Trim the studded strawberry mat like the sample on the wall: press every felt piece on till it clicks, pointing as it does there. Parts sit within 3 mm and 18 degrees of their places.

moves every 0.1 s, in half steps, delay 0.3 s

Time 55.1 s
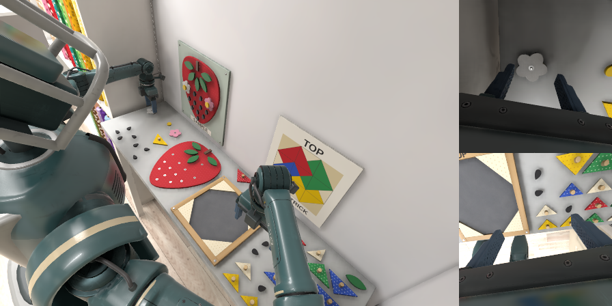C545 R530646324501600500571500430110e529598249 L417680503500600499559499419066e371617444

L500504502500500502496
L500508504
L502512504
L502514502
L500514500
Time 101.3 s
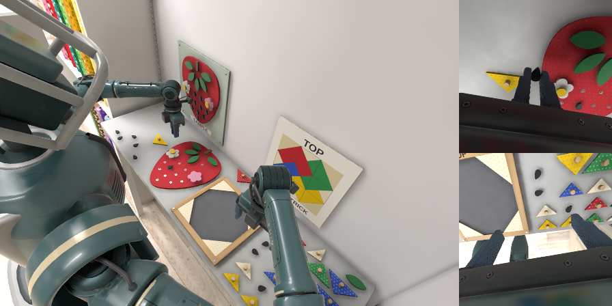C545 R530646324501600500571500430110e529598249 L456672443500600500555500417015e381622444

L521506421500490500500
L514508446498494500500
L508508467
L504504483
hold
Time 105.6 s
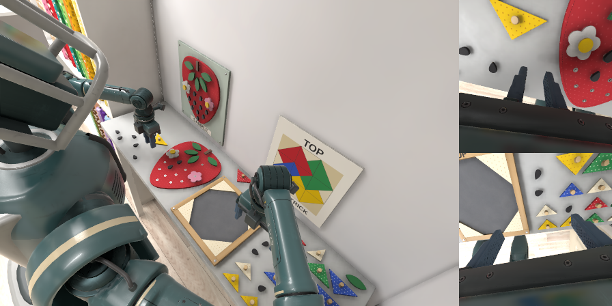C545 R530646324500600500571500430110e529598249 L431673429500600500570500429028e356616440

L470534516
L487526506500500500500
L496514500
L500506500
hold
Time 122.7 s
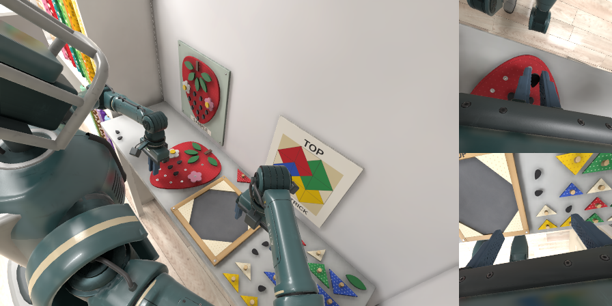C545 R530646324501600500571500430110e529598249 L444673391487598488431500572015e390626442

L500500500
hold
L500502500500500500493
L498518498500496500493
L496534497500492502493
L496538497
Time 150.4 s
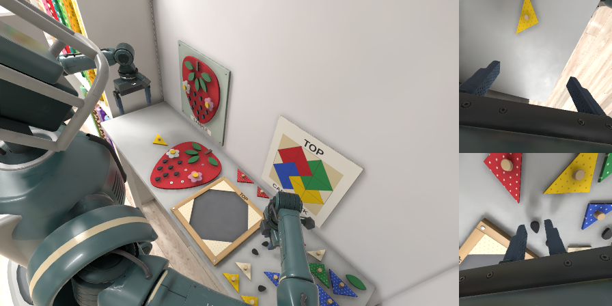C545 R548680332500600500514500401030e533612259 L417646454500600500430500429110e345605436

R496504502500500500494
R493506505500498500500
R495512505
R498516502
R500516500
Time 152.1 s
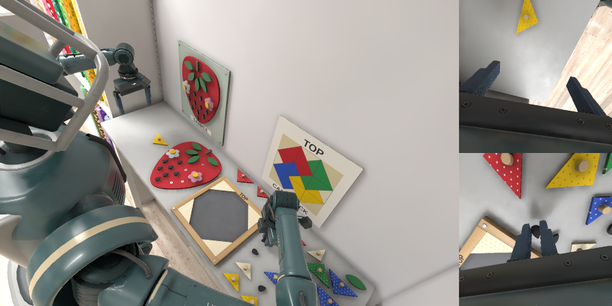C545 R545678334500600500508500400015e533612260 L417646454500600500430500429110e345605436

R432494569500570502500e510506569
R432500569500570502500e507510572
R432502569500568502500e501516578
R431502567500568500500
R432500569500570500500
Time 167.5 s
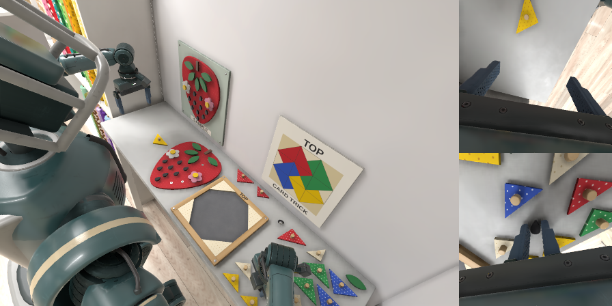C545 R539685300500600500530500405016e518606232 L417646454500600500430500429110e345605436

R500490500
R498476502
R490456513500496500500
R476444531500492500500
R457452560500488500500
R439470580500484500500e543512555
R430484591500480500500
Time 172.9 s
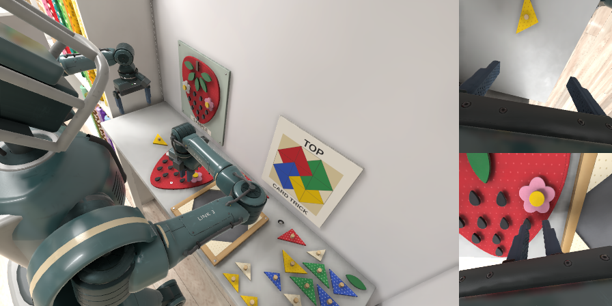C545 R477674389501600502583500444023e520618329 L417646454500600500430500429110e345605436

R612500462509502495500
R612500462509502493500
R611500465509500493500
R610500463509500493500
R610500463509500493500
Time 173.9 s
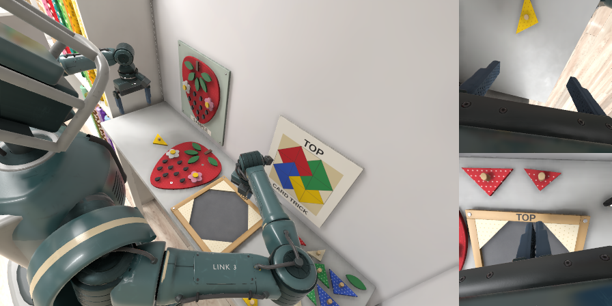C545 R535672370512597519583500444004e536613287 L417646454500600500430500429110e345605436

R589520471507502493500
R568528478505502495500
R541530487504500498500
R521522493
R506514497502500498500
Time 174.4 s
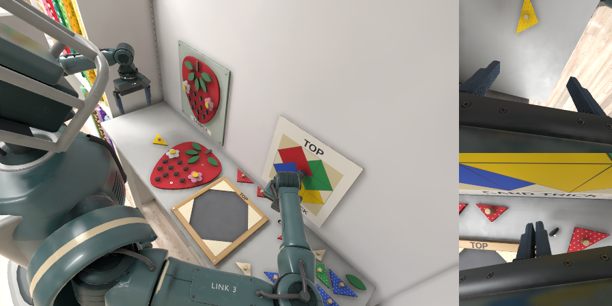C545 R561675361518595527582500443004e536613274 L417646454500600500430500429110e345605436

hold
hold
hold
R498512500
R496522500
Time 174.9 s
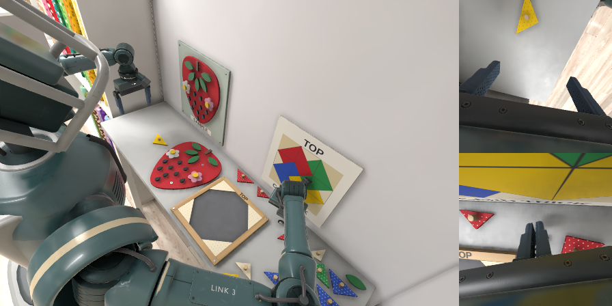C545 R565679360519594529583500444004e535615273 L417646454500600500430500429110e345605436

R496518497
R497506492
R496500486
R494500483
R494500483
R494500483
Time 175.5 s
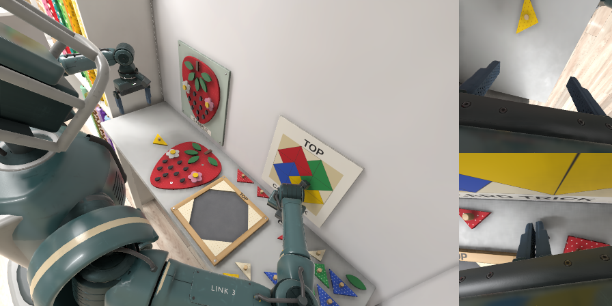C545 R564682359519594528583500444004e535616272 L417646454500600500430500429110e345605436

R494500483
R492500481
R494502481
R494498485
R497480492
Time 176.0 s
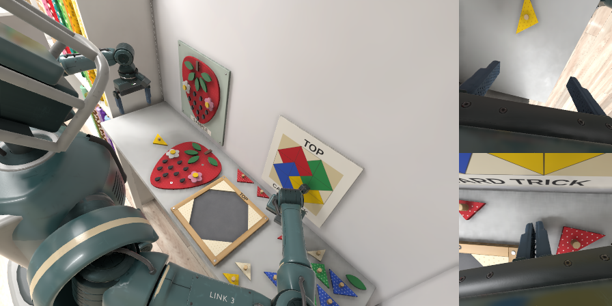C545 R563681355520594529583500444004e534615267 L417646454500600500430500429110e345605436

R498462498500500500540
R502448504500500500540
R503448508498500500540
R503464508
R500488504
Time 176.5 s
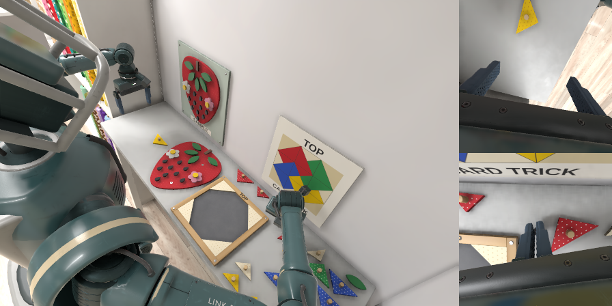C545 R562678352520594529583500444010e534614264 L417646454500600500430500429110e345605436

hold
hold
hold
hold
R500502498497510504479
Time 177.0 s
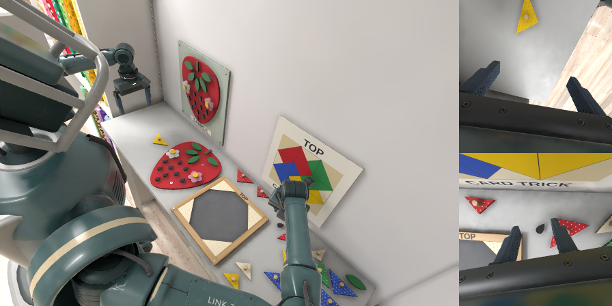C545 R562670353519594528583500444050e534611265 L417646454500600500430500429110e345605436

R500502496491522509500
R499504494486536514500
R499508490480548519500
R497514488479554523500
R495520491481554524500
R495530495486546522500
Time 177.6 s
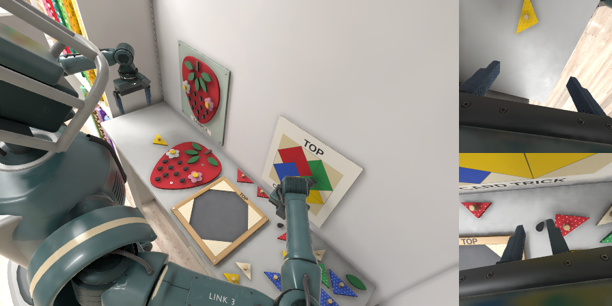C545 R562671352517596520574501432031e535611268 L417646454500600500430500429110e345605436

R496540497492534519500
R498538496495520511500
R500528498498510504500
R500516500
hold
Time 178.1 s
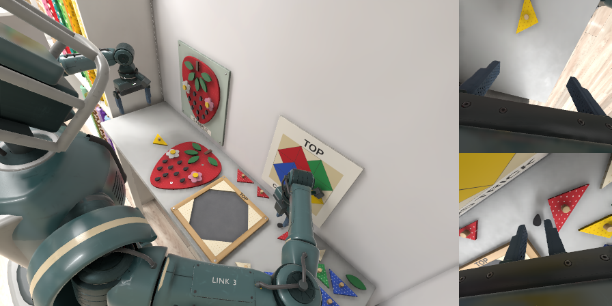C545 R561677350502600501538500408029e536614279 L417646454500600500430500429110e345605436

hold
hold
R500510498500500500496
R498520498
R498520498
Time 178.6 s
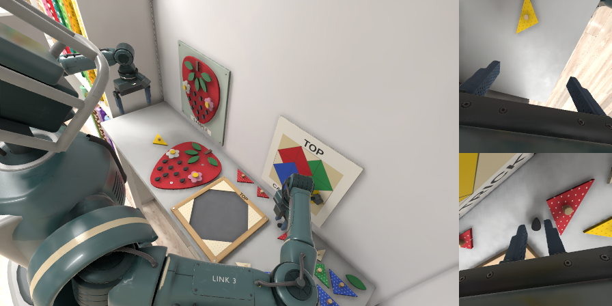C545 R561681350500600500534500406029e536616280 L417646454500600500430500429110e345605436

R500510500500500500488
R500506500
hold
R500502500
R500500500500500500497
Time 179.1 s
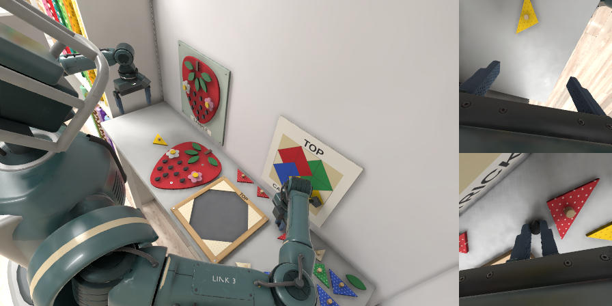C545 R561685349500600500534500406016e535617280 L417646454500600500430500429110e345605436

R500490500
R498476502
R483456508500496500500
R460444517500492500500
R427450529500486500500
R400468538500482500500
R386486544498480502500e502492532
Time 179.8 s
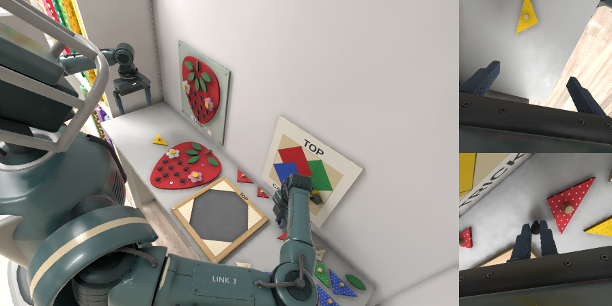C545 R559680350500600500535500406015e536615279 L417646454500600500430500429110e345605436

R384496544498478502500e501496540
R383500546500478500500e498504549
R383500546500478500500
R381500547500478502500
R383502546500480502500
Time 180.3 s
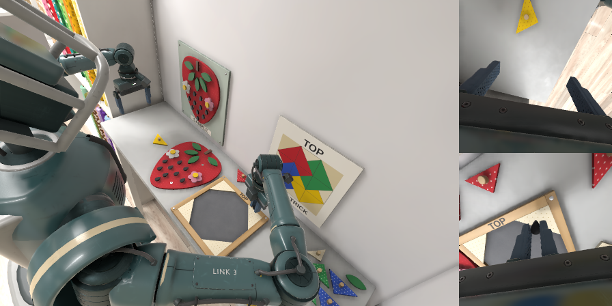C545 R535672360500600500550500413015e536613285 L417646454500600500430500429110e345605436

R385500546500480502500
R386500544500478500500
R382500544500478500500
R383500546500478500500
R383500546500478502500
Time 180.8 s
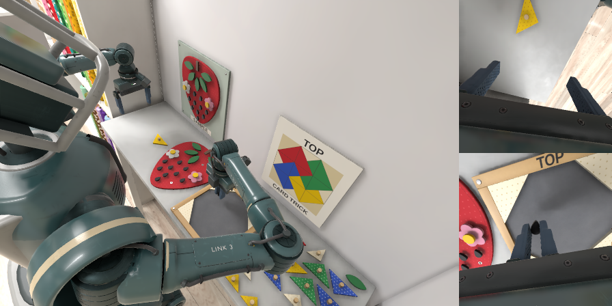C545 R504673372500600500565500424015e533615303 L417646454500600500430500429110e345605436

R387500546500480502500
R402502538500482500500
R421504530500486500500
R446504521500490500500
R467504514502494502500
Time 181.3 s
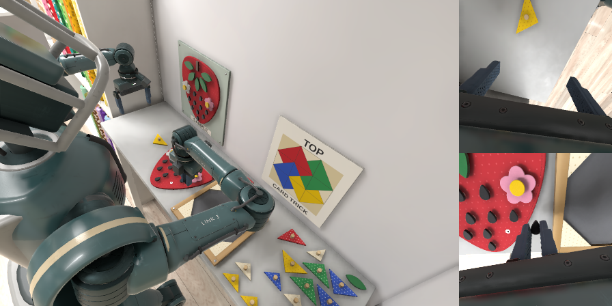C545 R474673384500600500579500438015e522617326 L417646454500600500430500429110e345605436

R487502508
R496502502
R500500500500500500500
hold
R500504500500500500492
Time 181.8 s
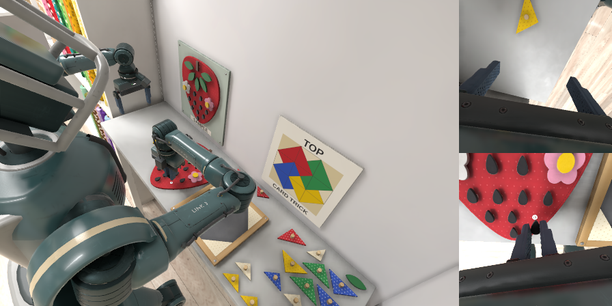C545 R461673389500600500584500445015e514618336 L417646454500600500430500429110e345605436

R500518500
R500534502
R500538502
R500534500
R500526500
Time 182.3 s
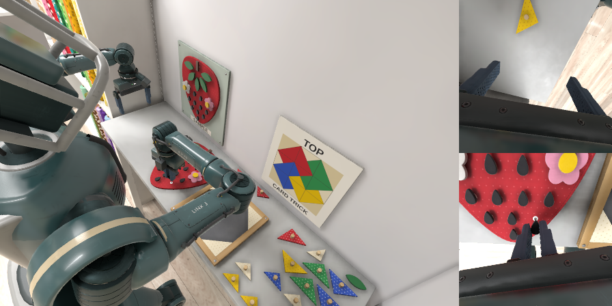C545 R461676389500600500583500445014e514619336 L417646454500600500430500429110e345605436

R500522500
R500518500
R500524500
hold
hold
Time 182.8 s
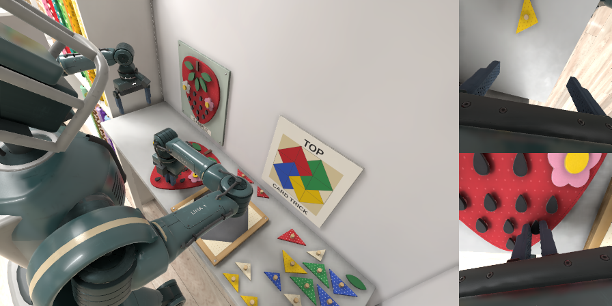C545 R461682389500600500584500445015e513622335 L417646454500600500430500429110e345605436

R502514500
R502504500498500500510
R502502500498500500508
R500498500
hold
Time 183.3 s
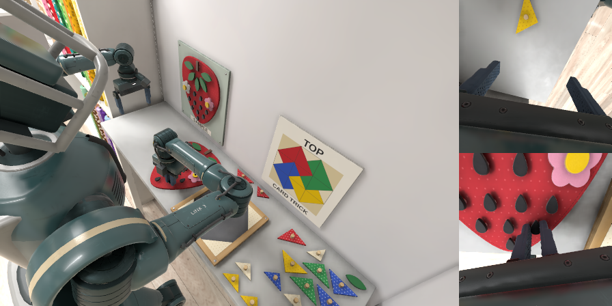C545 R461682389500600500584500445015e513622335 L416646454500600500430500429110e345605436

hold
hold
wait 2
R500488500
R504474500
R523458489504506498500
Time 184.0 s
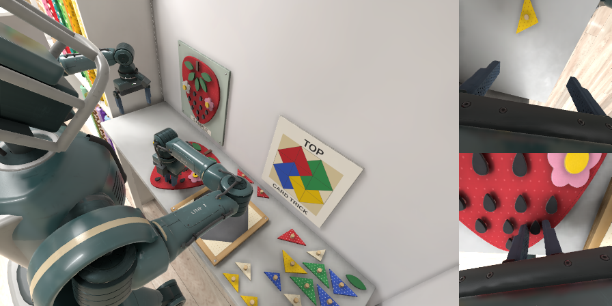C545 R461682389500600500584500445023e513622335 L417646454500600500430500429110e345605436

R547450474506512497500
R580460458507520495500
R602478445509524493522
R616492440511528489500e564494396
R615498438509528489500
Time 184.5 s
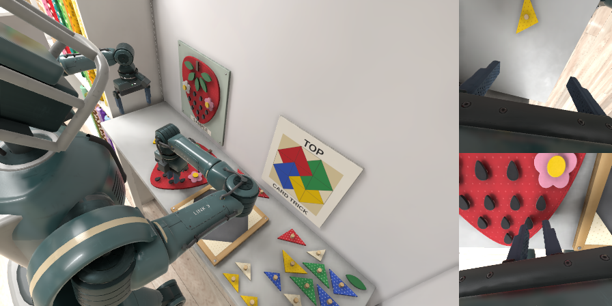C545 R465674387501600502581500442023e517618332 L417646454500600500430500429110e345605436

R615502438509528489500
R616500440509528489500
R615500438508528487500
R617500438507528487500
R617500438507528487500
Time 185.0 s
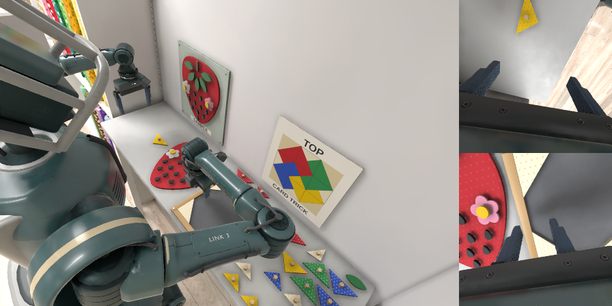C545 R494671372511599510565500424045e532615306 L417646454500600500430500429110e345605436

R619500437507530487500
R617500436506528485500
R619498435504528485500
R617498436504528485500
R617498436504530485500
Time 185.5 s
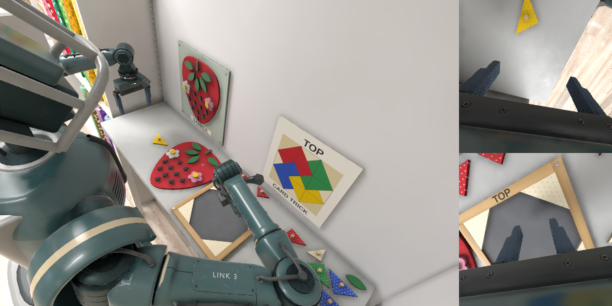C545 R525671355525596512543500410045e536612278 L417646454500600500430500429110e345605436

R617500436504528485500
R617498434502528484500
R619498433502528484500e490486469
R617498434500528484500e493488479
R619496433500530484500
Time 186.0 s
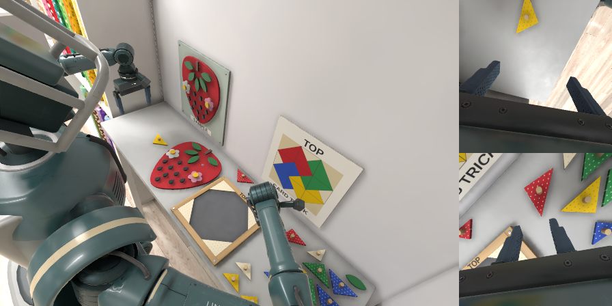C545 R556671338539592508519500402045e533610259 L417646454500600500430500429110e345605436

R615498434500530484500
R615498434498528484500
R613500434498526486500
R596506444499522488500
R577514454499520490500
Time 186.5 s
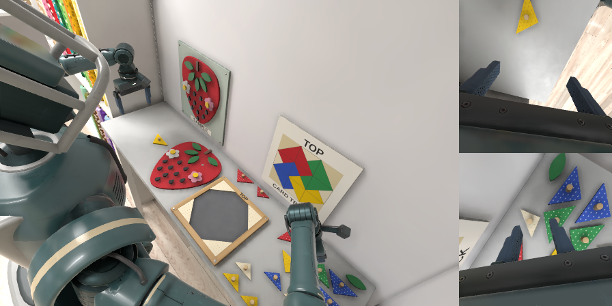C545 R587670320552585496493500400045e531608254 L417646454500600500430500429110e345606436

R557526471497512492500
R542534483499506494500
R527534491500502498500
R519528494
R514520498
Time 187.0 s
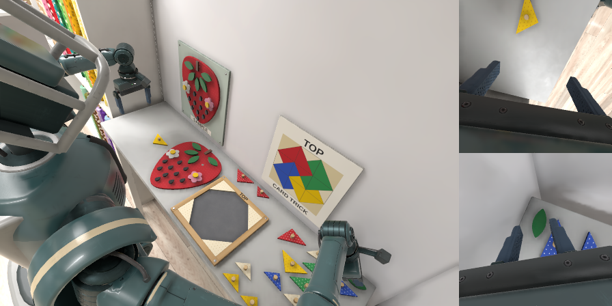C545 R610673306558580484474500404045e533611258 L417646454500600500430500429110e345606436

R510514499
hold
hold
hold
R500500500
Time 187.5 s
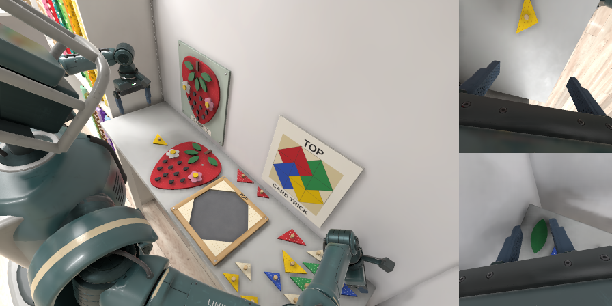C545 R615680305559579483473500404045e533614262 L417646454500600500430500429110e345606436

R498502500500500500495
R492502501
R484504504
R488510503
R494516501
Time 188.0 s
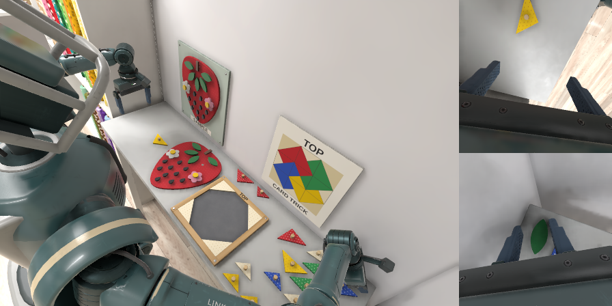C545 R615680305559579483473500404040e533614262 L417646454500600500430500429110e345606436

R500514500
R500510500500500500471
hold
hold
R500500500
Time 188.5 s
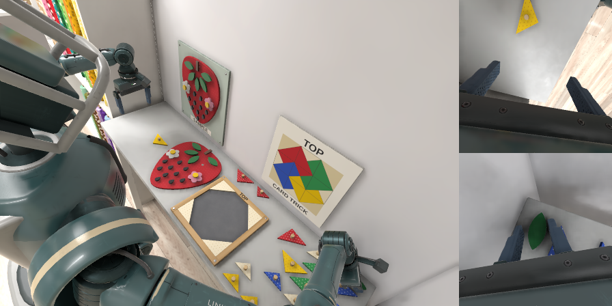C545 R613683305559579483473500404040e533614262 L417646454500600500430500429110e345606436

hold
R498494500
R494492501
R492486501
hold
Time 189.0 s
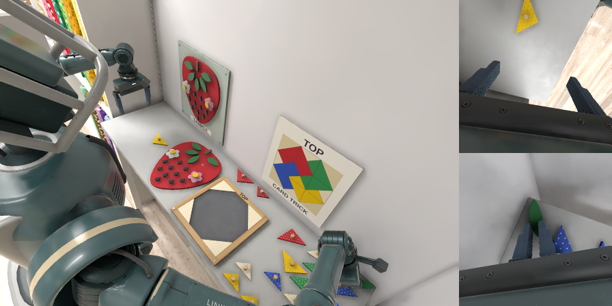C545 R613682305559579483473500404012e533614262 L416646454500600500430500429110e345606436

hold
hold
R502500500500498500500
R506498499500496498500
R510496497500492498500
R512496497500490498500
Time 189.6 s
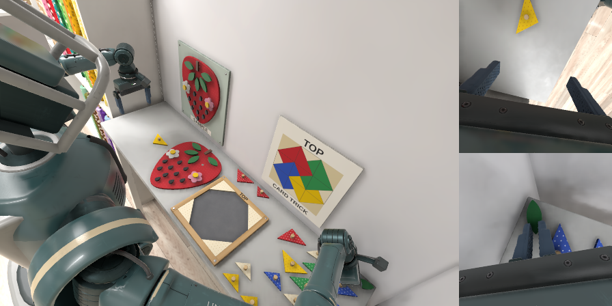C545 R612680305559579483473500404011e533614260 L417646454500600500430500429110e345606436

R512496497500490498500
R512496499500492498500
R512498497500492498500
R512500497500490498500
R512502497500490498500
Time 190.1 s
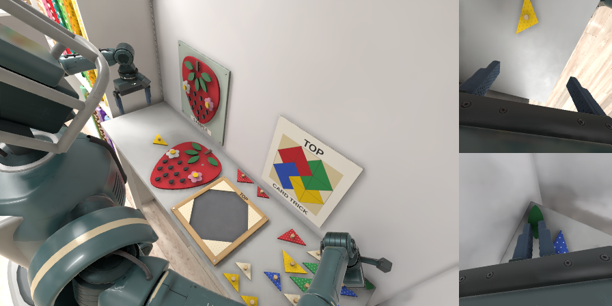C545 R614680305561578487479500402011e533613259 L417646454500600500430500429110e345606436

R512502497500490498500
R510502497500490498500
R510502497500490498500
R508502499
R504504500
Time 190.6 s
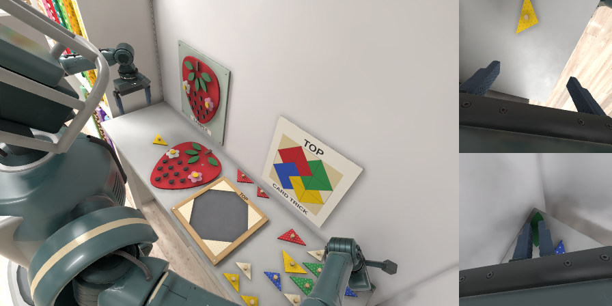C545 R617680304563577492488500401011e532613258 L417646454500600500430500429110e345606436

R500504502
R500504500
R500504500
R500504500
hold
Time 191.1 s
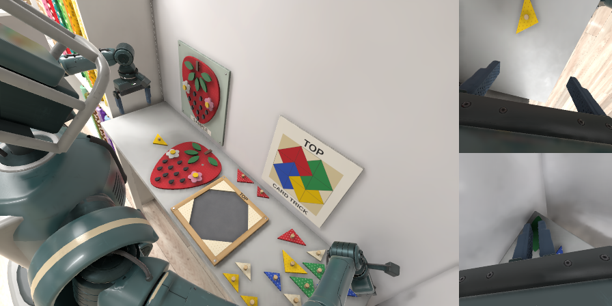C545 R619680304564577495492500400011e532614258 L417646454500600500430500429110e345606436

R500502500
R500504500
hold
R500500500
hold
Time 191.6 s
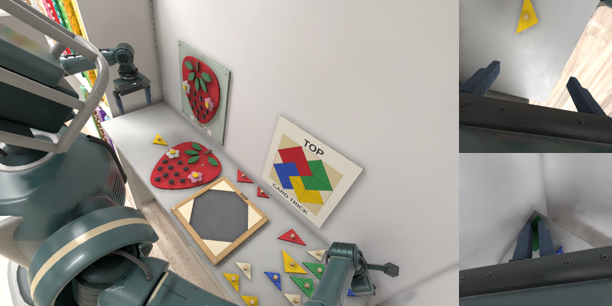C545 R619681304564576495492500400011e532614258 L417646454500600500430500429110e345606436

hold
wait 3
R500502502
R500504502502498500500
R498504502502496502500
R495502505500494502500
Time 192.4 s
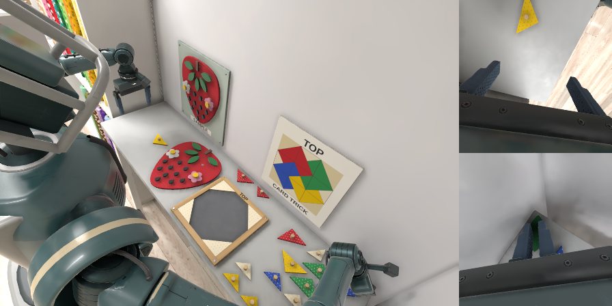C545 R619681304564576495492500400011e532614258 L417646454500600500430500429110e345606436

R487502510500488500500
R482502514500482500500
R478502517500478500500
R474502521500476500500
R474502521500474500500
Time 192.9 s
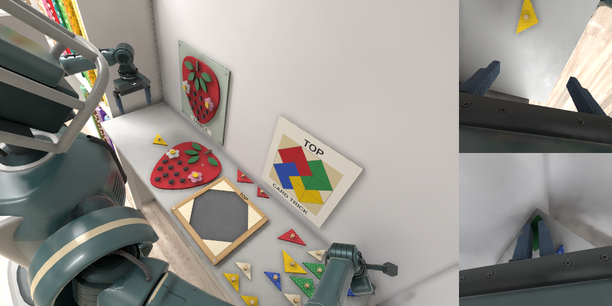C545 R618681305564577498497500400011e532614256 L417646454500600500430500429110e345606436

R474502519500474500500
R476502519500476500500
R480500517500478500500
R485500512502484500500
R493500505500492500500
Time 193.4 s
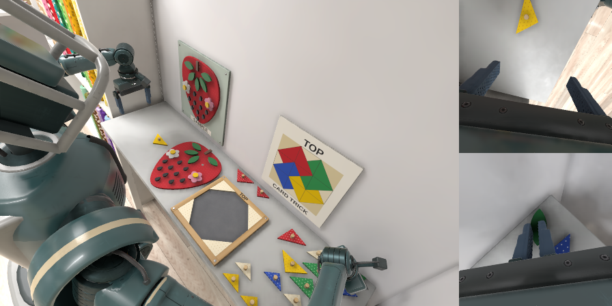C545 R611681310563577512519500402011e529613251 L417646454500600500430500429110e345606436

R496494502500496500500
R498486502500498502529
R500478498495500513500
R498476498493500523500
R496484500494500519500
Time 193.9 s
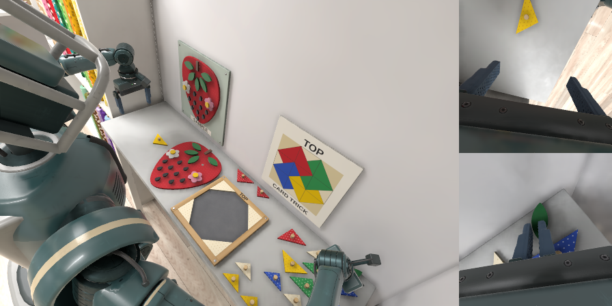C545 R608681312561577520530500405011e528612249 L417646454500600500430500429110e345606436

hold
R500500500
hold
hold
hold
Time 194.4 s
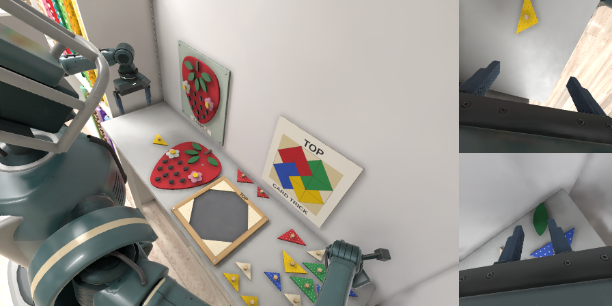C545 R607677312552584517530500405040e529610250 L417646454500600500430500429110e345606436

R517512494494512519497
R529526490490520535497
R520530498492516533500
R504528498494506521500
R498518496
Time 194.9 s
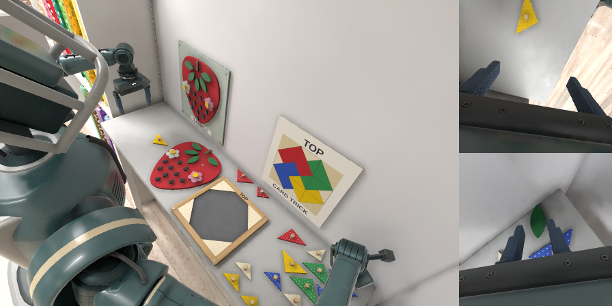C545 R610679311545588512525500403037e531610253 L416646454500600500430500429110e345606436

R498512498500500504486
R500506500
R500502502500500500500
hold
R498502500
